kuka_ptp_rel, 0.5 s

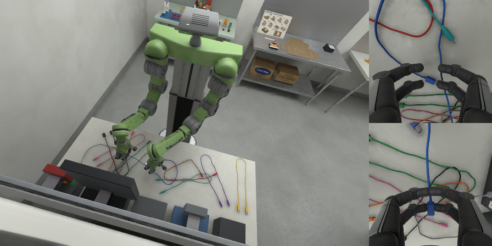R joints 10 -12 56 73 126 142 119, 506 -263 74, 13 1 -99, 99 -6 13, 0, tips 18 -6 129, 18 4 129, -18 13 130, -18 -13 130. L joints -30 14 39 53 132 136 -47, 510 -63 45, -3 -4 -100, 89 -45 -1, 25, tips 18 21 130, 18 -20 131, -18 -20 130, -18 20 130. Torso joints 743. Base. Camera 891 78 1124, -59 -3 -81, -23 96 14

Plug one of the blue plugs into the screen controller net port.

R: PTP_REL {A1 0.12, A2 0.06, A3 -0.07, A4 -0.04, A5 0.11, A6 -0.06, A7 -0.04}
L: PTP_REL {A1 -0.38, A2 1.50, A3 -3.13, A4 -0.61, A5 2.48, A6 -3.59, A7 2.67}
L: GRIP(24.8)
